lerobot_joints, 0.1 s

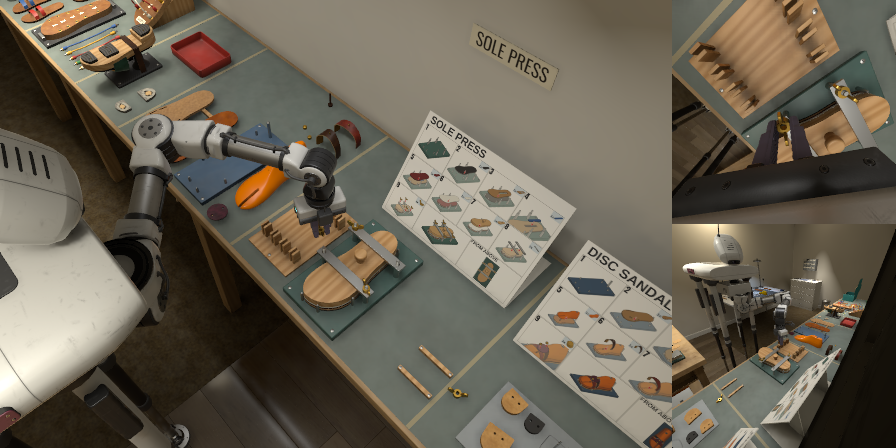R joints -54 100 86 115 -101 -90 51, 678 -31 967, -1 0 -100, 92 -38 -1, 17. Torso joints 642. Base. Camera 193 -640 2043, 39 45 -80, 74 -67 -1
{"j1.pos": -54.2, "j2.pos": 99.9, "j3.pos": 86.0, "j4.pos": 115.2, "j5.pos": -100.9, "j6.pos": -89.8, "j7.pos": 51.1, "grip.pos": 15, "t1.pos": 642.3, "forward.pos": 0.0, "left.pos": 0.0, "turn_left.pos": 0.0}

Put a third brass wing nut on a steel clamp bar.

{"j1.pos": -43.5, "j2.pos": 100.2, "j3.pos": 87.5, "j4.pos": 108.1, "j5.pos": -100.4, "j6.pos": -89.3, "j7.pos": 47.6, "grip.pos": 0, "t1.pos": 643.0, "forward.pos": 0.1, "left.pos": 0.2, "turn_left.pos": 0.0}
